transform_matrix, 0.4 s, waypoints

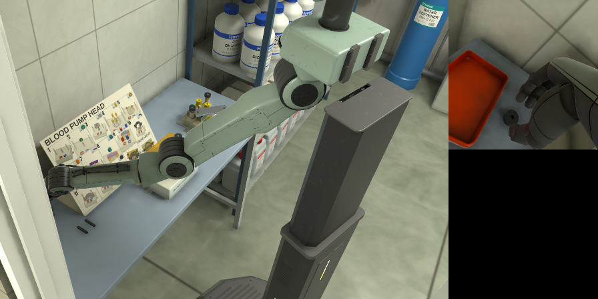R 573 554 53, 0 -1 -100, 97 23 0, 40, tips 19 27 148, 30 85 150, 8 86 150, -13 48 80. Base. Camera -442 811 1257, 50 -54 -68, -67 -74 10
matrix: -0.233 0.972 -0.002 0.573 0.972 0.233 -0.009 0.554 -0.009 -0.004 -1.000 0.053; gripper: 0.040; thumb: 0.019 0.027 0.148; index: 0.030 0.085 0.150; middle: 0.008 0.086 0.150; ring: -0.013 0.048 0.080
base: 0.000 0.000 0.000

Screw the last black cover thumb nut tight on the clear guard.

matrix: -0.238 0.971 0.002 0.575 0.971 0.238 0.002 0.555 0.001 0.002 -1.000 0.020; thumb: 0.019 0.026 0.148; index: 0.031 0.085 0.150; middle: 0.008 0.085 0.150; ring: -0.013 0.048 0.079
